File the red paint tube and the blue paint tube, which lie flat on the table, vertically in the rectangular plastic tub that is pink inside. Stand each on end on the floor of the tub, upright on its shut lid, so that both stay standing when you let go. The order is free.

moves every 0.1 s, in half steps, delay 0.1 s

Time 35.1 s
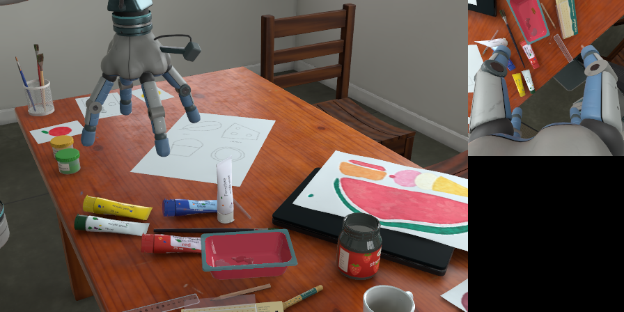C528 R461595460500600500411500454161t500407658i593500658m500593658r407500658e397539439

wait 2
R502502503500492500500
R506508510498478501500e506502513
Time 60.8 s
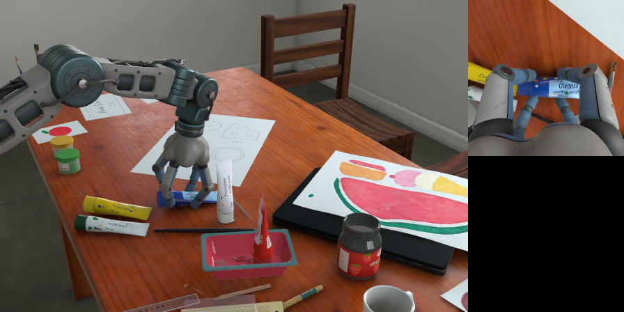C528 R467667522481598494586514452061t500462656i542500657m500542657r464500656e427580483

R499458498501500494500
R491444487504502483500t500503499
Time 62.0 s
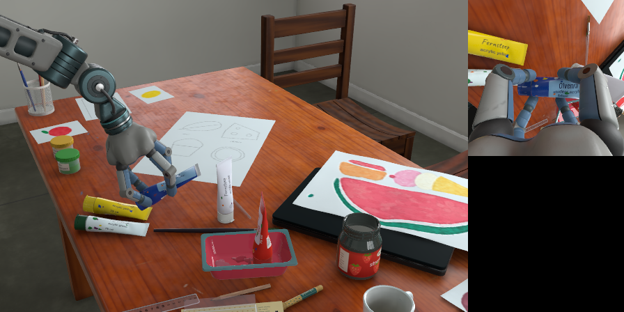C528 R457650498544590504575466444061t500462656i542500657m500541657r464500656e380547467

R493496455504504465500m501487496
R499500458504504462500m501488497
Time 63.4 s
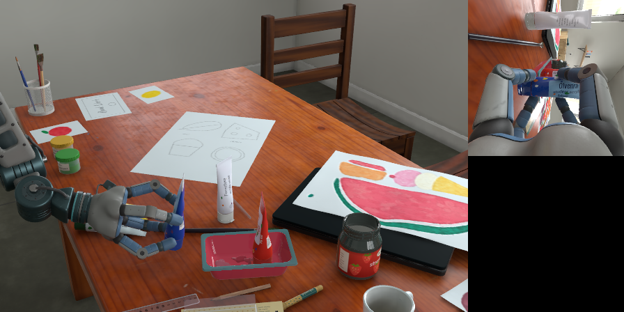C528 R469657472597522504519431430061t500462656i542500657m500541657r464500656e385579476

R502528496500500496500m502487496
R501516497m502487496
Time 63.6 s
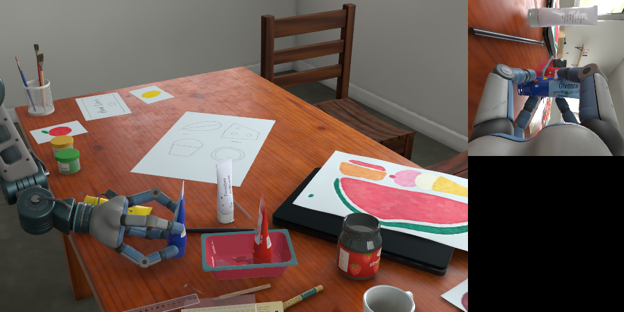C528 R469660472598521504518431430061t500462656i542500657m500541657r464500656e386584476

Rm502488497
R500500500m502488497
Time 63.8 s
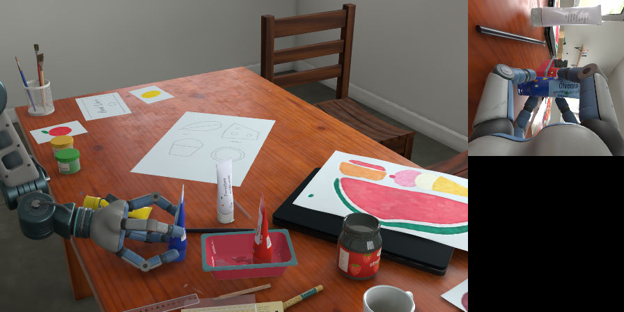C528 R469660472598521504518430430061t500462656i542500657m500541657r464500656e386585476

Rm502488497
Rt500503499i490500497m502491497r505500498
Rt500501499i497500499m501497499r502500499
Rt500499500i501500500m500501500r499500500
Rt500497500i503500500m500503500r497500500
Rt500495500i505500500m500505500r495500500
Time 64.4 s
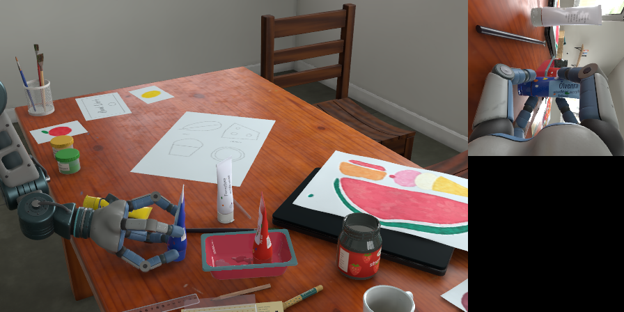C528 R469660472598521504518430430063t500461656i543500657m500543657r463500656e386585476

Rt500489501i509500500m500509500r486500501
Ri509500500m500509500r488500501
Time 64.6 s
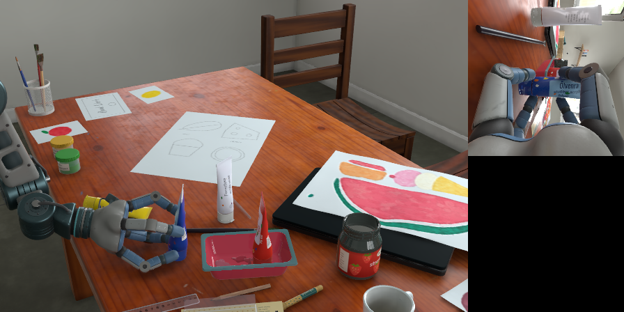C528 R469660472598521504518430430069t500458656i546500657m500546657r460500656e386585476

Ri504500500m500504500
hold
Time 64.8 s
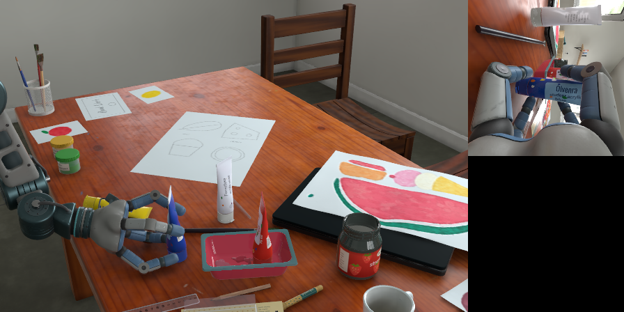C528 R469660472598521504518430430081t500451657i552500657m500551657r452500657e386585476

Ri498500500
hold
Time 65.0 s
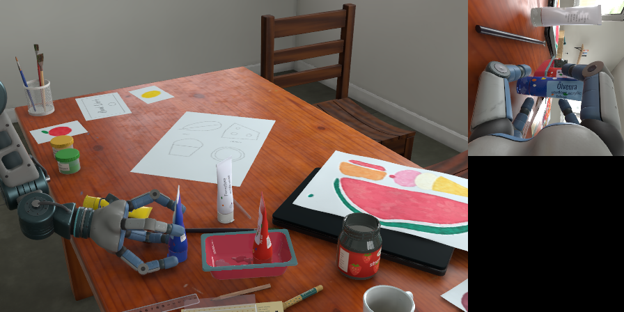C528 R469660472598521504518430430083t500450657i552500657m500551657r450500657e386585476

Rm500499500
R500498500
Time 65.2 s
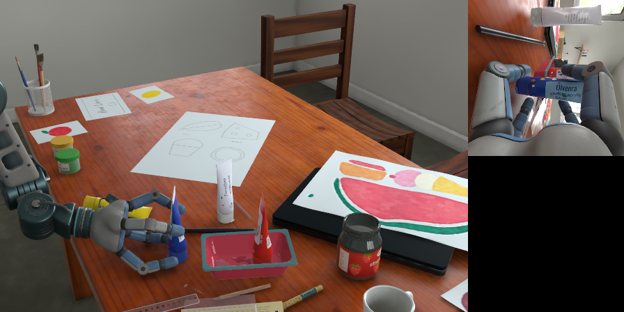C528 R469660472598521504518430430083t500450657i551500657m500551657r450500657e386585476

hold
R500496500
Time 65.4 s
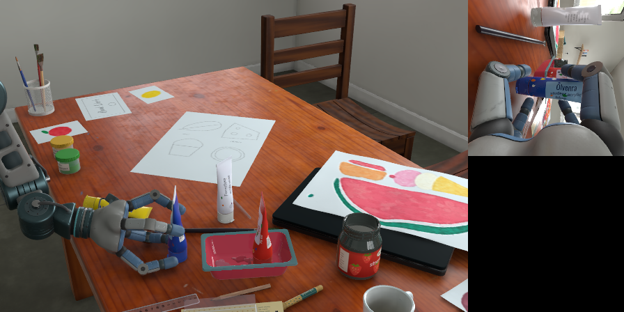C528 R469659472598521504518431430082t500450657i551500657m500551657r450500657e386585476

R500496500
R500496500
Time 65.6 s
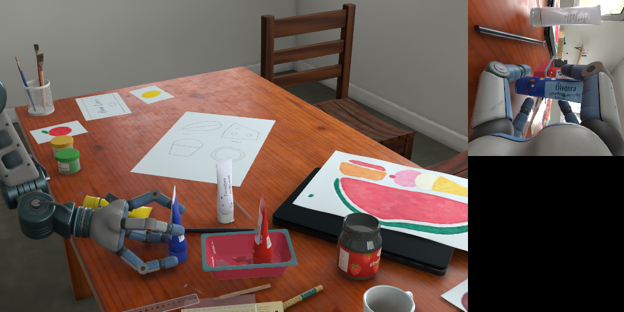C528 R469659472598521504518431430082t500450657i551500657m500551657r450500657e386584476

R497496499500502507500
R491494501500502514500
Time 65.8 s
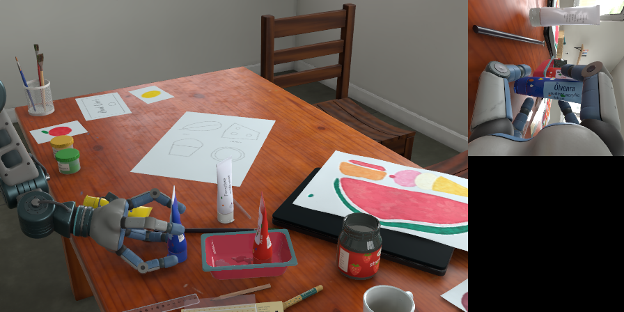C528 R469659472598522504518431430082t500450657i551500657m500551657r450500657e386583476

R486490500499500524500
R480488498500500533500
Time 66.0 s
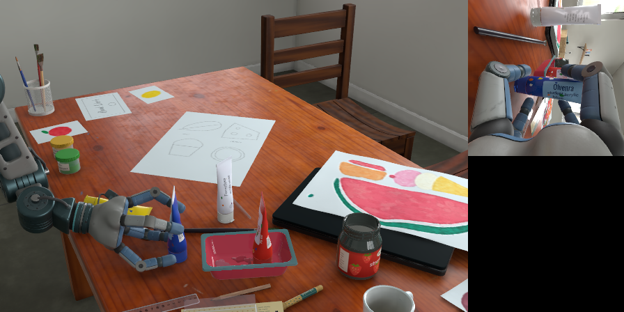C528 R468658472596528503522432430082t500450657i551500657m500551657r450500657e386575476

R482486497499500539500
R487486499499500539500
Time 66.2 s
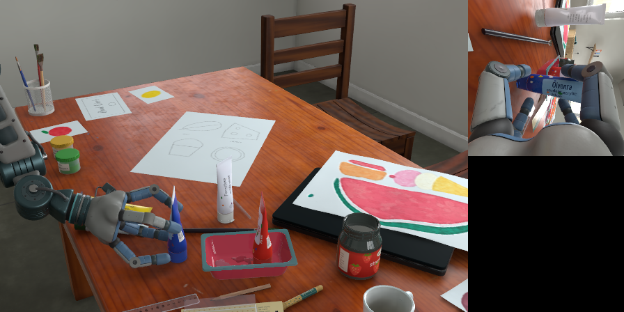C528 R465657471590543502532436431082t500450657i551500657m500551657r450500657e387563473

R493484500500500540500e477410441
R498484501500498540500e460436438
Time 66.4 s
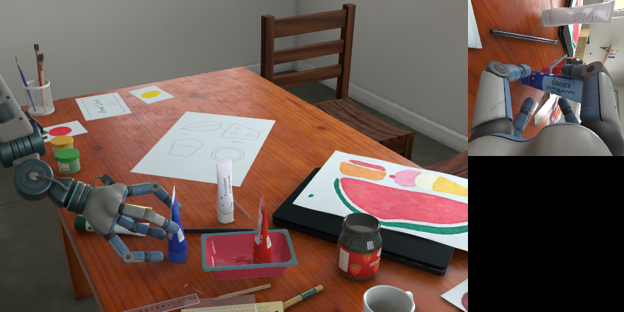C528 R464656471585552502538439431082t500450657i551500657m500551657r450500657e385554467

R500482504500498540500
R504482502500498540500
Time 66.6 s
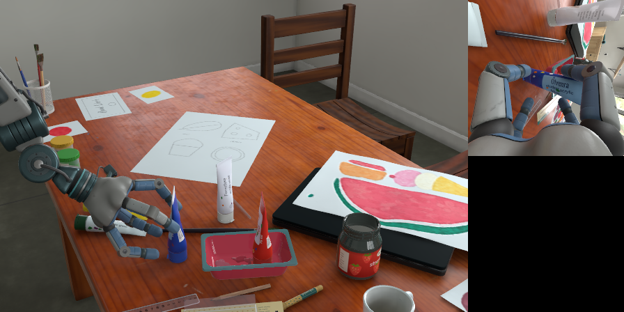C528 R464655471577564502547445431082t500450657i551500657m500551657r450500657e381549462

R508484502500498540500
R510484501500498540500
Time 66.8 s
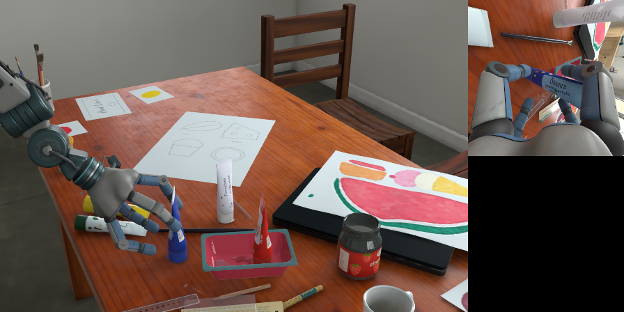C528 R464653472567574502555452432082t500450657i551500657m500551657r450500657e380546459

R513486501500500540500
R516488499499500539500
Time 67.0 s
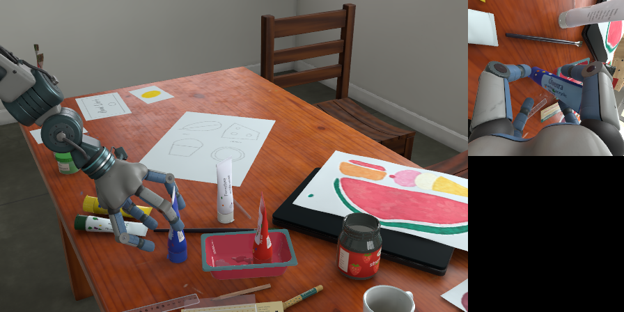C528 R464652472556583502562460432082t500450657i550500657m500551657r450500657e381545458

R516492499499500539500
R514492500499500536500
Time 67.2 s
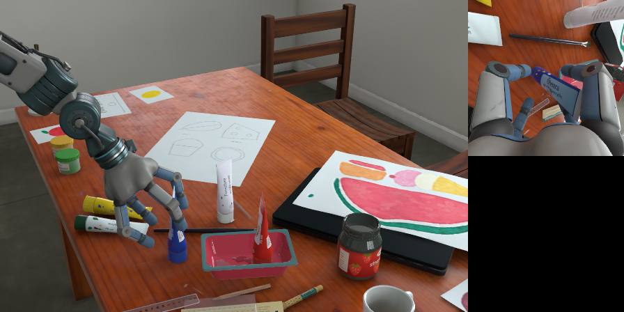C528 R466651472544590502567469432082t500450657i550500657m500551657r450500657e386545458

R512494500499500529500
R507496500498500520500
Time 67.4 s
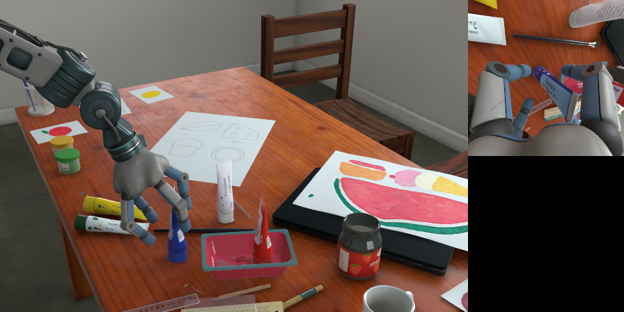C528 R467650472532595501570477432082t500450657i550500657m500551657r450500657e390546458

R503498501
hold
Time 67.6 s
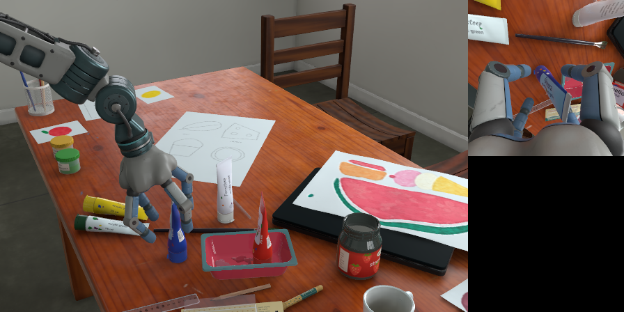C528 R467650472526597501571481433082t500450657i550500657m500551657r450500657e392547458

hold
R503500501500500504500t500511500i488500500m500488500r512500500
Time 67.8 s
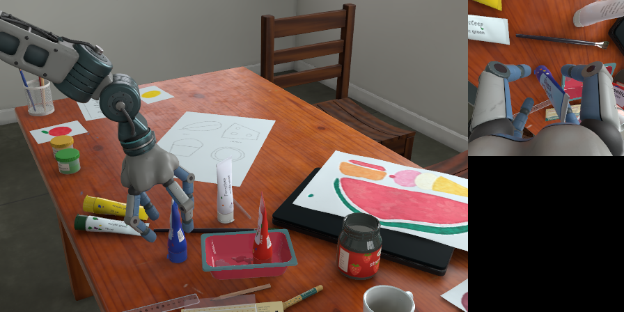C528 R467650472526597501571481432082t500450657i550500657m500551657r450500657e392547458

R506500501500500512500
R507500500499500517500t500511500i488500500m500488500r512500500
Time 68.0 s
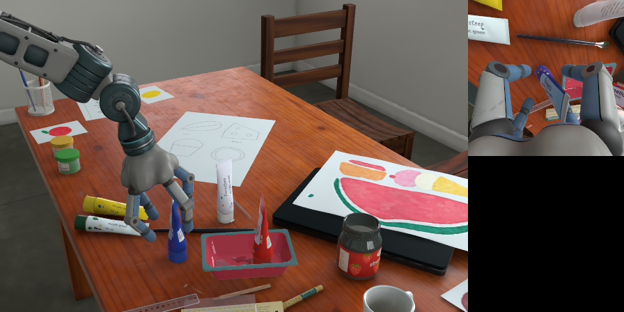C528 R468650472524597501572483433073t500455657i546500658m500546657r454500657e394547458

R510500501500502522500t500511500i488500500m500488500r512500500
R511500502499500524500t500511500i489500500m500488500r511500500
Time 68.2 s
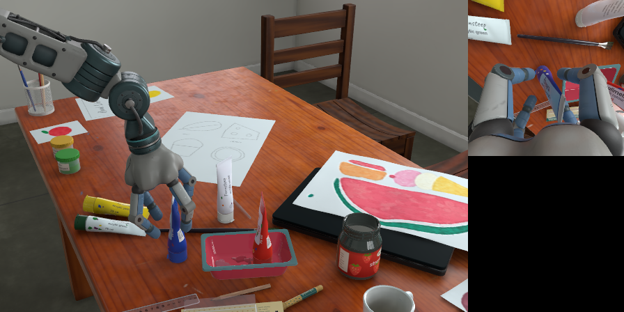C528 R468650472515599500573489432056t500463657i537500658m500538657r463500657e399548458

R513500501499500524500t500502500i496500499m500496499r503500499
R509500499500500519500t500505498i490500497m500491497r509500497
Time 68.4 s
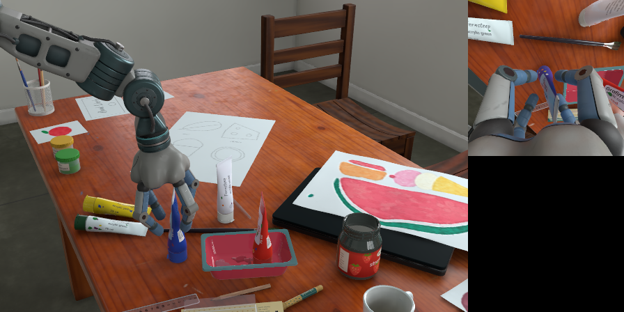C528 R469650472508600500574494433045t500468657i532500658m500532657r468500657e404550458

R504500500500500512500t500501500i498500500m500498500r502500500
R503500501t500506499i492500498m500492498r508500498
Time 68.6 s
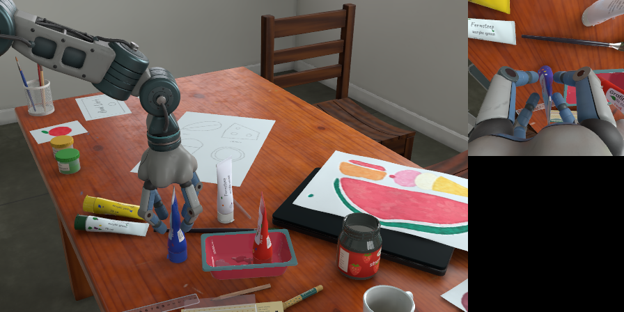C528 R470650472502600500574499432042t500469656i529500656m500529656r470500656e407551458

Rt500507498i490500496m500489497r510500497
R500500500t500499500i500500501m500500501r499500500
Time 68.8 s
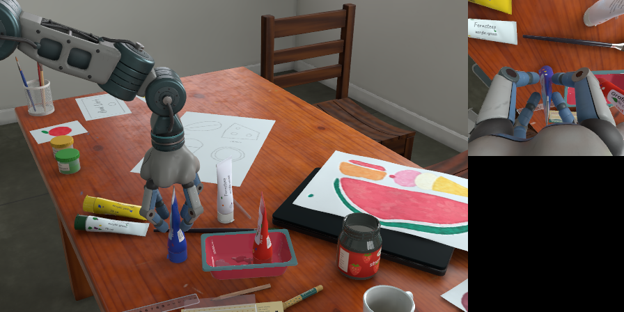C528 R470650472500600500574500432033t500473656i525500655m500525655r474500655e408551458

Rt500501500i497500499m500497499r503500499
Rt500504499i493500498m500492497r509500497
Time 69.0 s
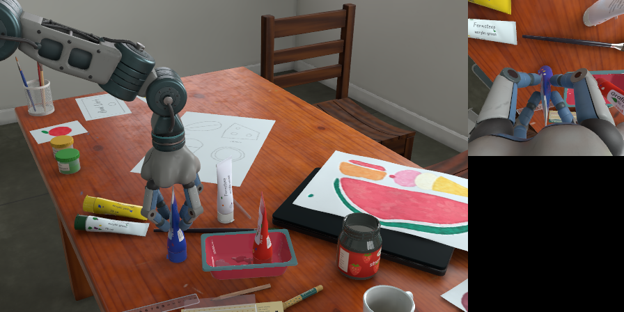C528 R470650472501600500574500432034t500472656i525500655m500525656r474500655e407551458

Rt500507497i489500495m500489495r512500495
Rt500507498i489500496m500489496r512500496
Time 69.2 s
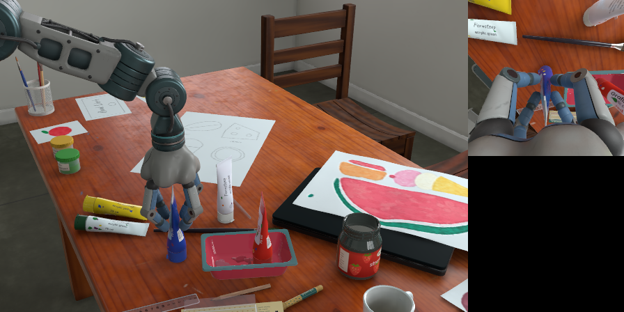C528 R470650472501600500574500432032t500474656i523500655m500524656r475500655e407551458

Rt500506498
hold
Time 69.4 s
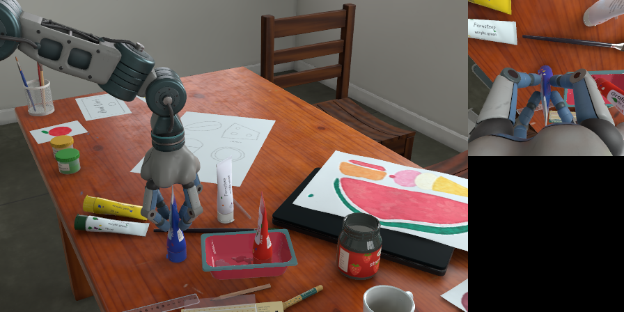C528 R470650472501600500574500432031t500474656i522500655m500523656r475500656e407551458

hold
R500484500i491500496m500490495
R500464500501500502500
R502434499
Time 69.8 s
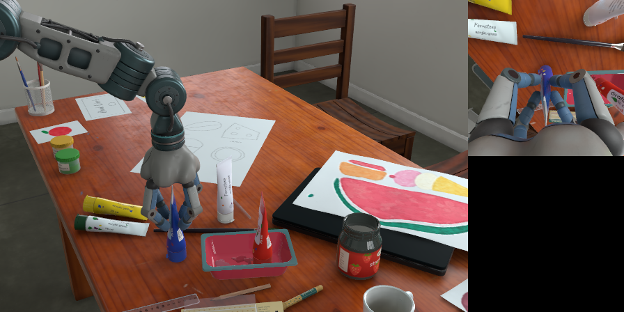C528 R470646472500600500574500432031t500474656i522500655m500523656r475500656e406550457

R508418497
R537428488500498500500
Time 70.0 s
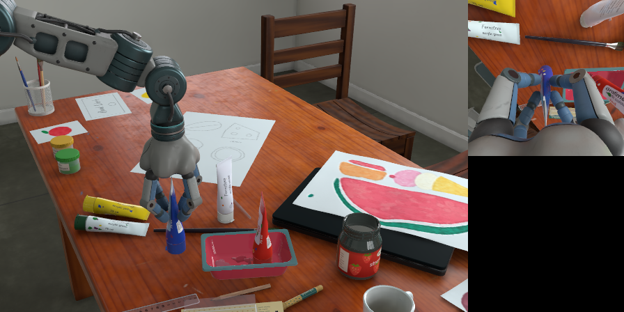C528 R471638472500600500574500432031t500474656i522500655m500523656r475500656e404549456

R574456474
R596484468498496501500
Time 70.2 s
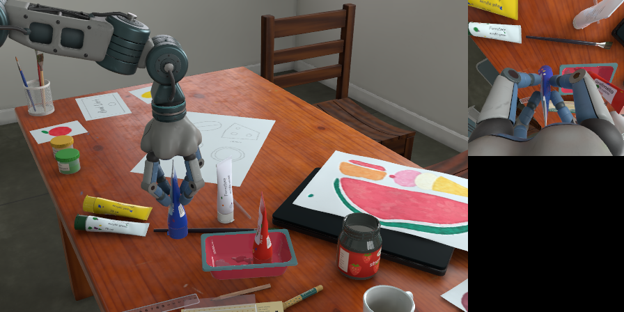C528 R475633471500600500574500433031t500474656i522500655m500523655r475500656e409550455

R596500468
R577506475500496500500
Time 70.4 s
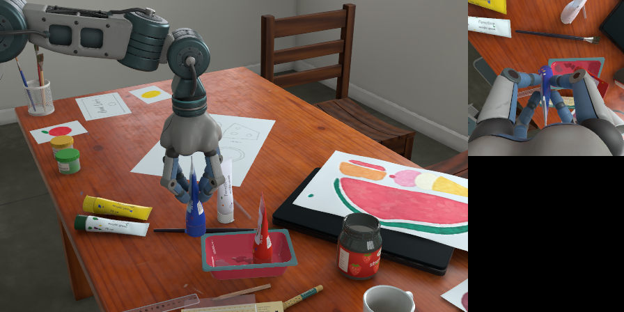C528 R488632466500600499575500434031t500474656i522500655m500523655r475500656e419553453

R555506482
R525502491
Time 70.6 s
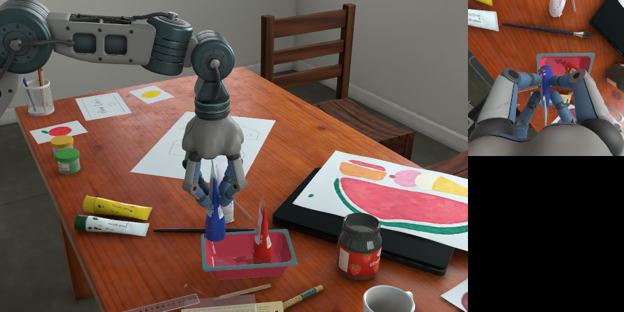C528 R494633464499600500576500435031t500474656i522500655m500523655r475500656e425556452

R508500497
hold
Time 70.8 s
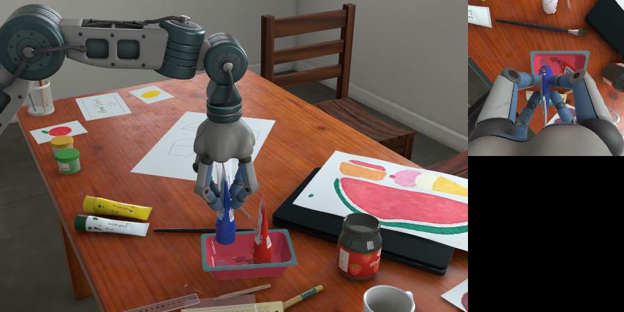C528 R495633464499600500576500435031t500474656i522500655m500523655r475500656e425557452

hold
R498520501
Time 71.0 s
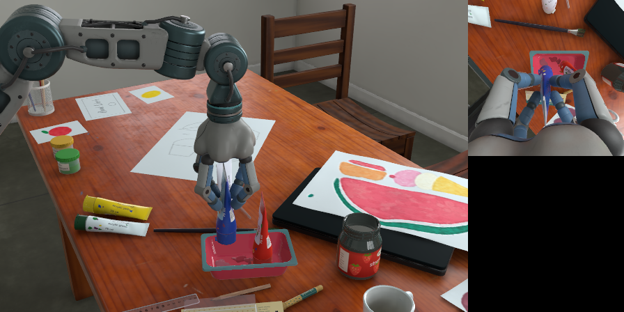C528 R496633464500600500576500435031t500474656i522500655m500523655r475500656e425557452

R498542501
R498560501
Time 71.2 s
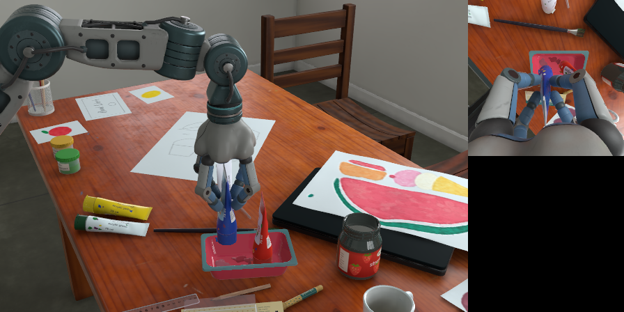C528 R495637464500600500576500435031t500474656i522500655m500523655r475500656e426558452

R499562498
R499550498
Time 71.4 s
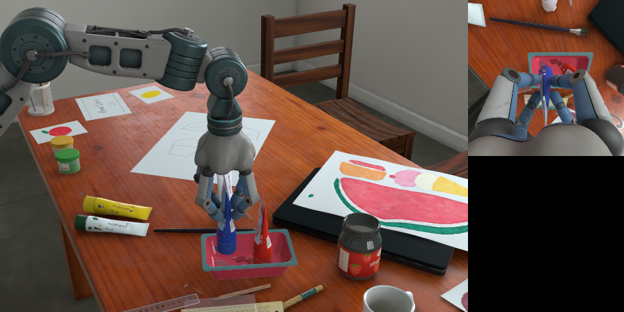C528 R495643464499600500576500435031t500474656i522500655m500523655r475500656e427559453

R500534500
R500516500
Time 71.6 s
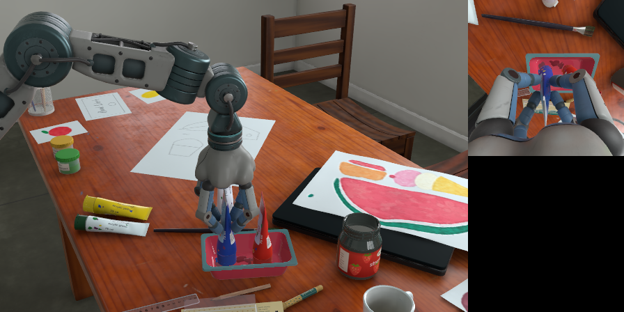C528 R495648464500600500576500435031t500474656i522500655m500523655r475500656e428560453

Rm499490496r512500495
hold
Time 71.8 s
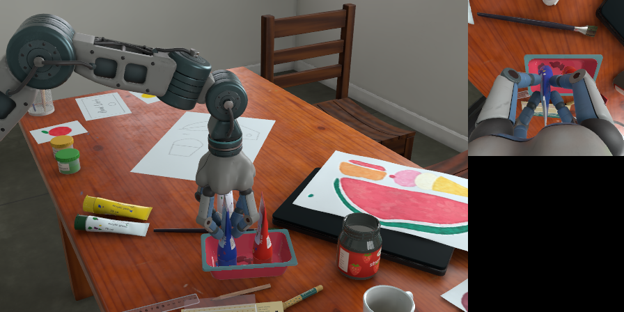C528 R495649464500600500576500435031t500474656i522500655m500523655r475500656e428561453

hold
Rt500504498i494500497m499492497r509500496
Rt500501500i498500499m500497499r503500499
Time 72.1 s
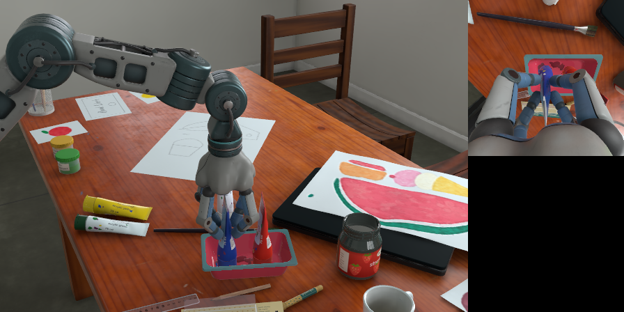C528 R495649464500600500576500435034t500472656i524500656m500525656r474500656e428560453

Rt500499500i501500500m500501500r499500500
Rt500497500i503500500m500503500r497500500
Rt500495500i505500500m500505500r495500500
Rt500490501i513500501m500512501r489500501
Rt500492501m500511501r490500501
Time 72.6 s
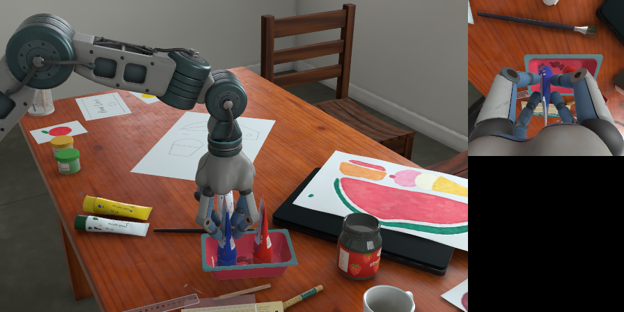C528 R495649464500600500576500435039t500470656i526500655m500527656r472500656e428560453

Ri509500502
hold
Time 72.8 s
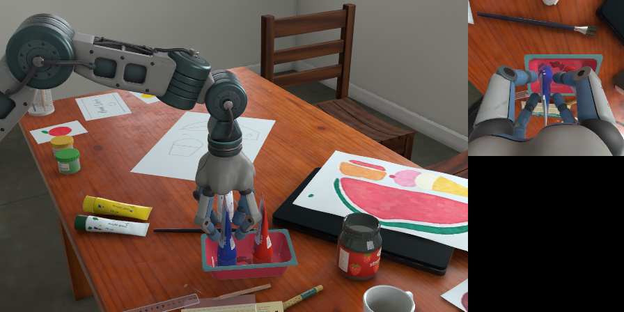C528 R495649464500600500576500435052t500464657i534500656m500535657r465500657e428560453

Ri502500501
R498496501
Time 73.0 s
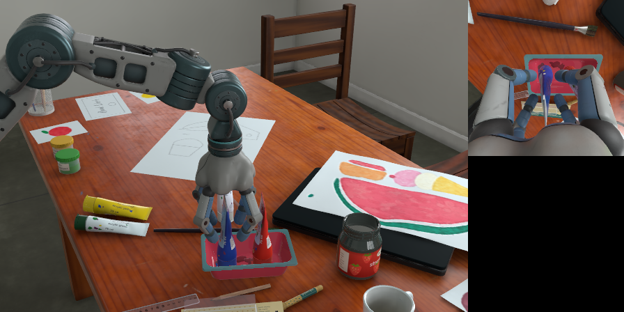C528 R495649464500600500576500435055t500463657i536500657m500537657r463500657e428560453

R498480501t500499501
R500456500
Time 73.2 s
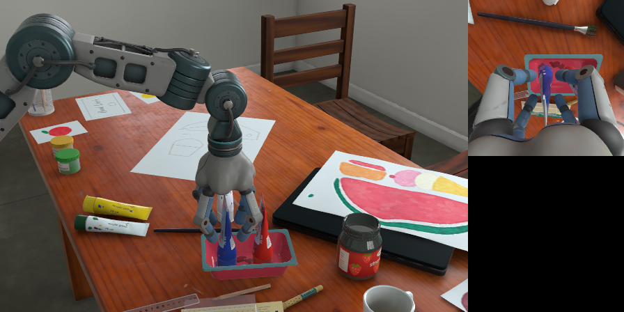C528 R495648464500600500576500435055t500463657i537500657m500537657r463500657e427560453

R502426499
R500406500
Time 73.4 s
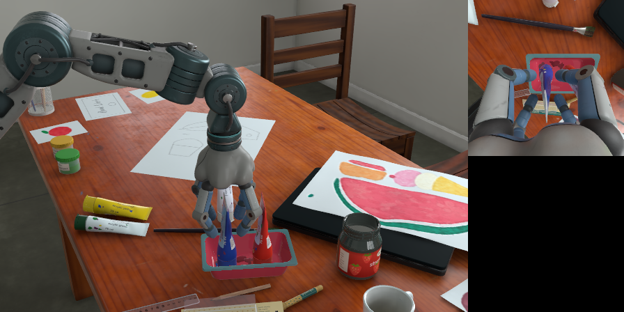C528 R495642464500600500576500435056t500462658i537500657m500537657r463500657e426558452

R498398501
R500400500
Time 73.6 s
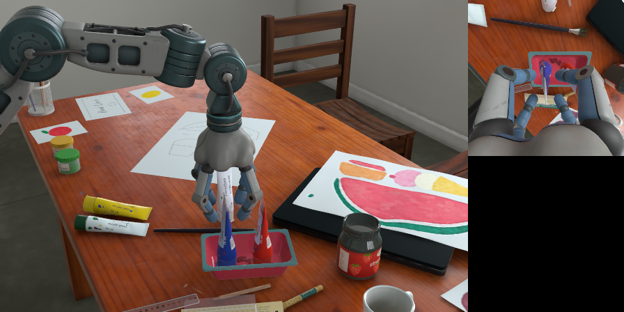C528 R495632464500600500576500435056t500462658i537500657m500537657r463500657e424556452

R500420500
R500446500
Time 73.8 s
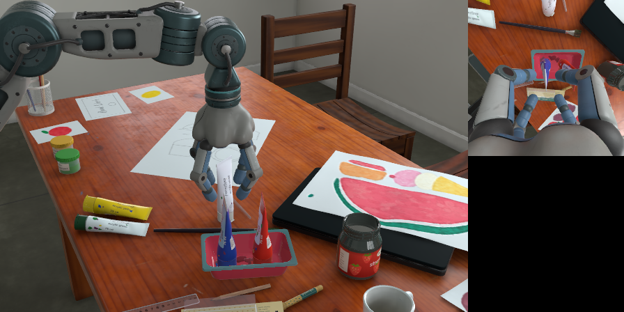C528 R495620464500600500576500435056t500462658i537500657m500537657r463500657e424554451

R500474500
hold
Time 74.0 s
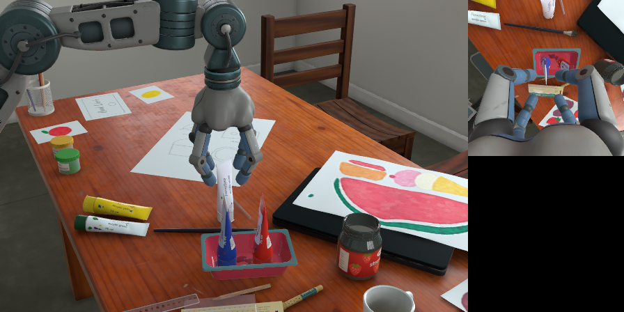C528 R495617464500600500576500435056t500462658i537500657m500537657r463500657e424554451

hold
R500500500
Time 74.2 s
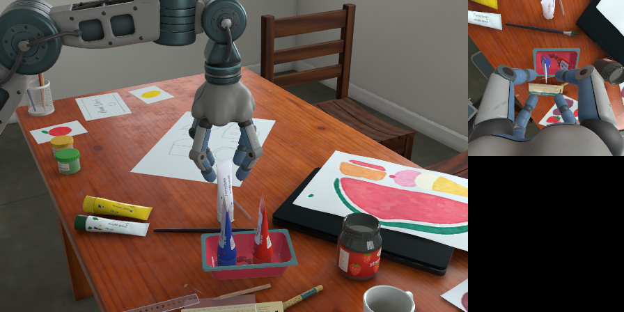C528 R495616464500600500576500435056t500462658i537500657m500537657r463500657e425554451

hold
hold
